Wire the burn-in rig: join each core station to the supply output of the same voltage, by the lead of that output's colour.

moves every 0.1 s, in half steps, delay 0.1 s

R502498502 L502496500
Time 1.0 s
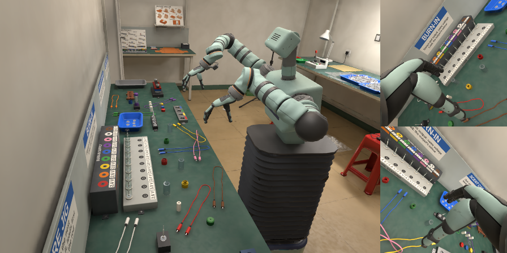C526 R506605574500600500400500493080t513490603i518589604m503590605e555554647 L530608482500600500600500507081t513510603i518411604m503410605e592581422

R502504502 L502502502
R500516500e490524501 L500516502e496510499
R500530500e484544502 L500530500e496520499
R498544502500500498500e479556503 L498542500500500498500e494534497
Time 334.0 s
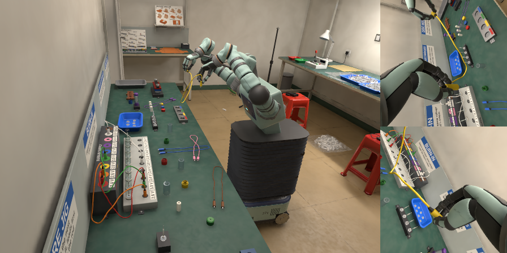C526 R494599638465593495427469440007t511526605i520546605m505546606e532598719 L515598576464587465570500429006t513470604i520451605m505451604e575593515

B525553482
B526556481
B528560479
B529561479
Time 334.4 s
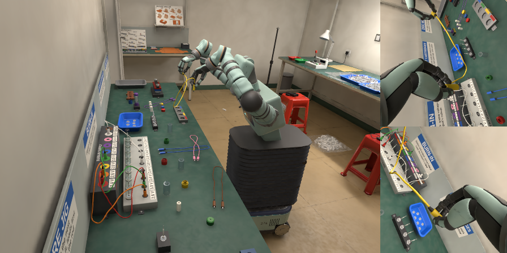C526 R487599621465593497423469444007t512526605i520546605m505545605e530598699 L504598557463587467566500425006t513470604i520451605m505451604e560593493

B529561479
B529560479
B528558479
B526555481
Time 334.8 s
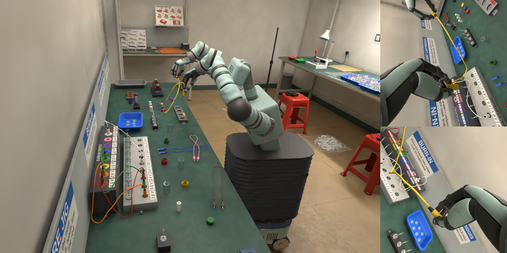C526 R479599602464593499420469449007t512526605i520546605m505545605e526598677 L491598537460587470561500421006t513470604i520451605m505451604e543593470

B523550483
B520544485
B518538487
B515531489
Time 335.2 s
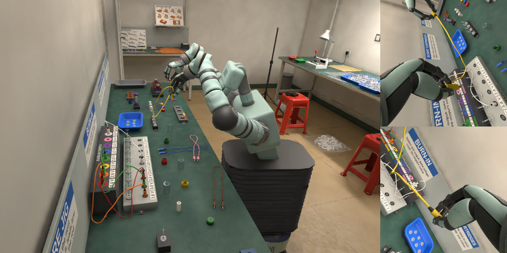C526 R471599587464593501417469453007t512526605i520546605m505545605e523598661 L480598522459587472557500418006t513470604i520451605m505451604e530593453

B511523492
B506515495
Lt501493498m500502500 B502507498
hold
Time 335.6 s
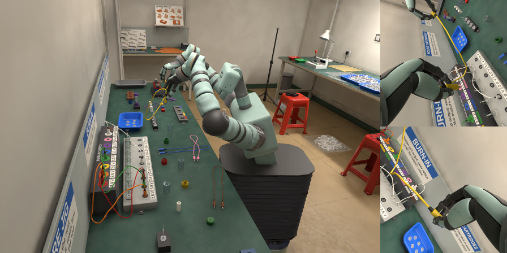C526 R467599581465594502416469455007t512526605i520546605m505545605e522598656 L475598515458587473555500416006t513470604i520451605m505451604e525593447

hold
hold
hold
hold
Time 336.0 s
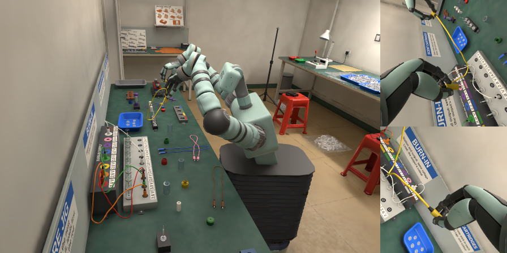C526 R468599582464593502416469455007t512526605i520546605m505545605e521598655 L476598516458587472555500416006t512470604i520451605m505451605e525593447

hold
hold
hold
hold
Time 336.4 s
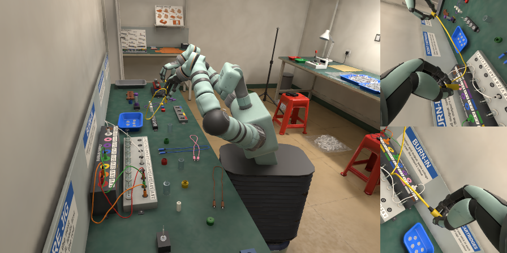C526 R468599582464593502416469455007t512526605i520546605m505545605e521598655 L476598516458587472555500416006t512470604i520451605m505451605e525593447

hold
hold
R497496496496502503500 L493504491
R487496488491504507500 L478514479
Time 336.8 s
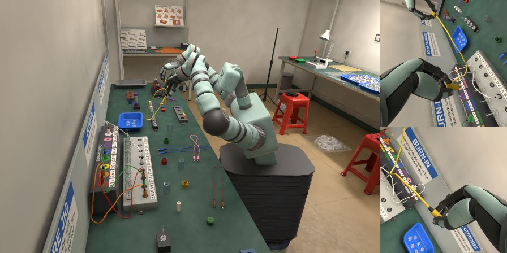C526 R467599581464593501416467456007t512526605i520546605m505545605e521598655 L475598515458587472555500416006t512470604i520451605m505451605e525594446

R475498479486508512500 L458528462502500498500
R461500471480512516500 L444540449504500499500
R456500468475514519500 L435548439504498499500
R456500466473514521500 L431550437t501491497i499506498m500503498
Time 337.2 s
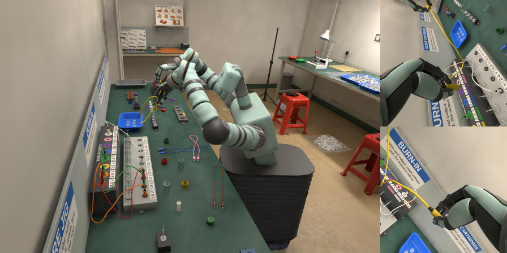C526 R459599575454588491417453469007t512526605i520546605m505545605e517601652 L463607505460588474555501417006t512470604i520451605m505451605e525602441

R456500468473514521500 L431548439502498498500t501490496m500504498
R456500468475514521500 L433548439504500499500t502489496
R456500466475514521500 L431550439504500501500
R454500466473516521500 L431550439502498500500i498507498
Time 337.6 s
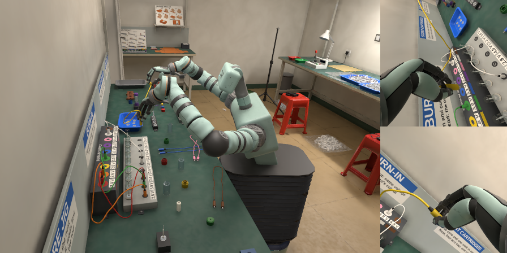C526 R448599567439577481423437488007t512526605i520546605m505545605e510606647 L447619491461589477556503417005t512469604i520451605m505451605e525610437

R454500466473516523500 L431550439502498498500
R454500466473514523500t501518494i499493497m499491495 L431550439504498499500
R454500468475514521500 L431548439
R456500468475514521500 L433548441502500500500
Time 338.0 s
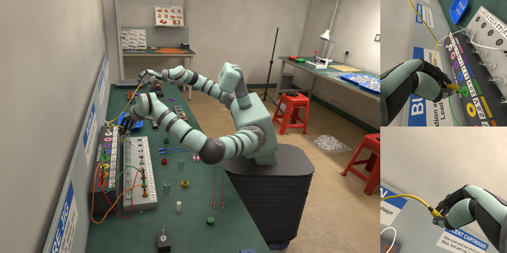C526 R436599559426562474434426511007t512526605i520546605m504545605e503612637 L431631477463590479557504418005t512469604i519451605m505451605e521618438

R456502466473514523500 L438548446502500500500
R454502466473516521500e475528440 L444546452502498500500
R456500468475516521500e480526439 L462542469502498500500
R461498471477514519500 L480534483
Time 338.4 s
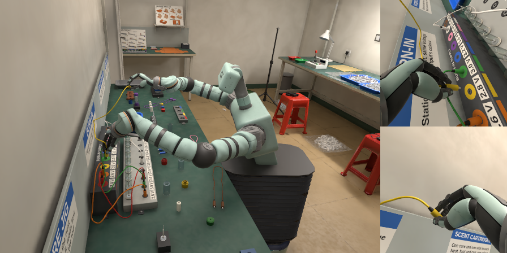C526 R425600551415545473448421533007t511526605i520546605m504545605e498618624 L419643466464591481557505418005t512469604i519451605m505451605e515624442

R472498480482510514500 L493522495t502491497i500505498
R483498488489506511500 L502512502t501492498i500504499
R493498495 L503502504e495500505
hold
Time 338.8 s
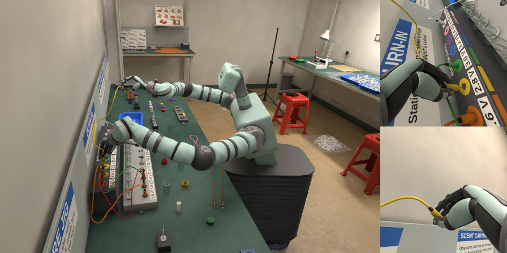C526 R420600547410535474456421542007t511526605i520546605m504545605e496622617 L418647465464591480557505418005t512469604i520451606m505451605e515625441

Li499505498
hold
hold
hold
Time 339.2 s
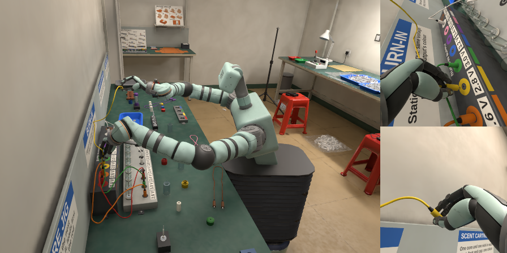C526 R420600547410535474456421542007t511526605i520546605m504545605e496621617 L418647465464591480557505418005t512469604i520451605m505451605e515625442

R503496504 L503496504
R505496507
hold
hold
hold
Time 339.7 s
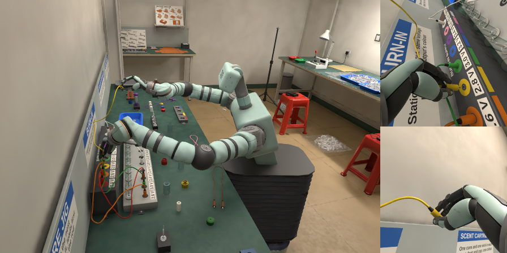C526 R420600548410535474456421542007t511526605i520546605m504545605e496622617 L418647465464591480557505418005t512469604i520451605m505451605e515625442

L504498502504500499500
L506500501510500497500
L506504501
L504506501502500498500
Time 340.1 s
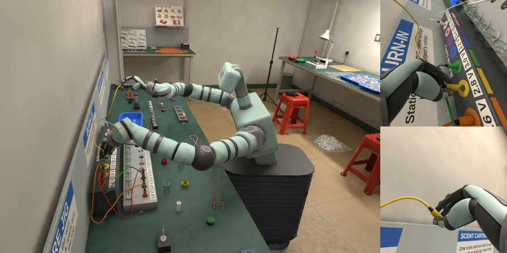C526 R420600548410535474456421542007t511526605i520546605m504545605e496622617 L418648465465592485557509419005t512469604i520451605m505451605e515626441

L504504501
L504502502500500500500
L504500502
R502496502
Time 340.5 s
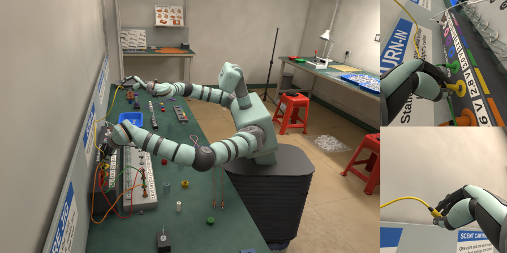C526 R420600548410535474456421542007t511526605i520546605m504545605e496622617 L418649465465593485557509419005t511469604i520451605m505451605e515626441

Lt502491497i499505499
Lt502490497m500505499
L502498502500500498500t503487496i498507498m500506498
L500500500505500493500t503485495i498508497m500507497
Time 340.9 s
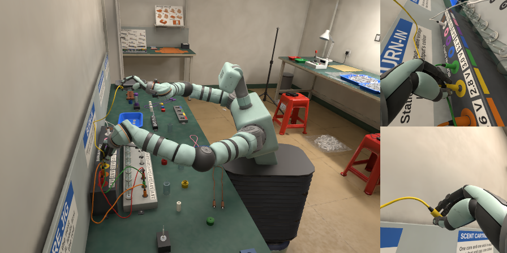C526 R420600548410535474456421542007t511526605i520546605m504545605e496622617 L418649465466593485557508418004t511468604i520451606m505452605e515626441

L496500499506500487500m500507497
L498502504493500491500i498509497
L501502508480500501500
L509504505488500517500
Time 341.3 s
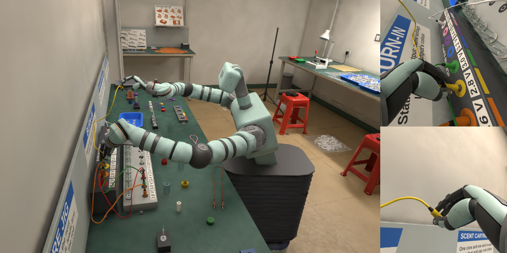C526 R420600548410535474456421542007t511526605i520546605m504545605e496622617 L418649465470594481558502418004t511468604i520452606m506452605e513625444

L514506500504500529500
L509504491520502519500
L502504488526502499500
L490504497513500479500
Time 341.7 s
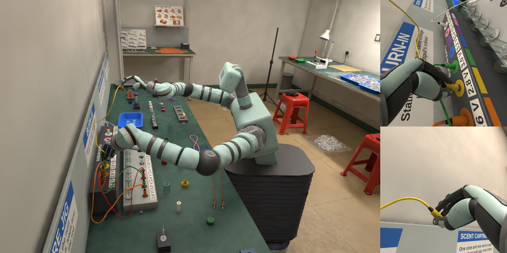C526 R420599548410535474456421542007t511526605i520546605m504545605e496622617 L419649464460591491556517419004t511468604i520452606m506452605e518629438

Ri498492497 L487504504496500467500
L495504511480500479500
L502504512474500499500
L506504503491500511500
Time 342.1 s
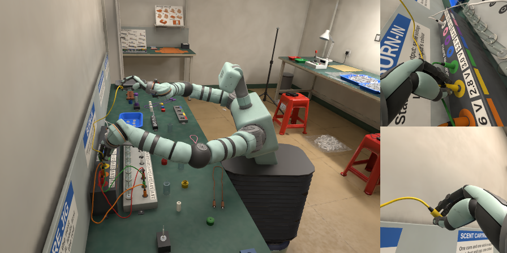C526 R420600548410535474456421542007t511526605i520545605m504545605e496622617 L418650466472594482558502418004t511468604i520452606m506452605e512626445

L507504495508500513500e519510478
L505504495509500509500
L502504498504500502500
hold
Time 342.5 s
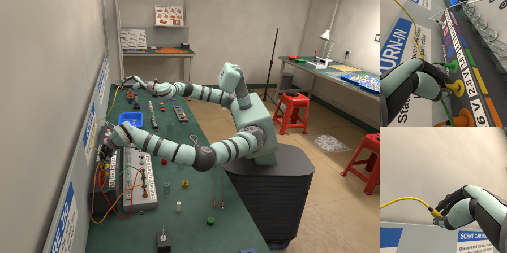C526 R420599548410535474456421542007t511526605i520545605m504545605e496622617 L418650465465593486557509419004t511468604i520452606m506452605e515627441

hold
L498504498503500492500
L496504499504500486500t503484494m499508497
L498504504491500491500
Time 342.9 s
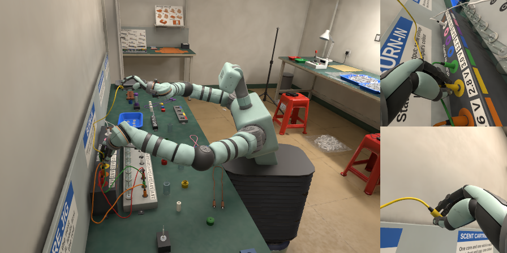C526 R420599548410535474456421542007t511526605i520545605m504545605e496622617 L418650465470595488558508419004t511468604i520452606m506452605e513626443

L501504508480500499500
L507506505488500517500i498509497m499508496
L512506498504500531500
L511506491520502519500
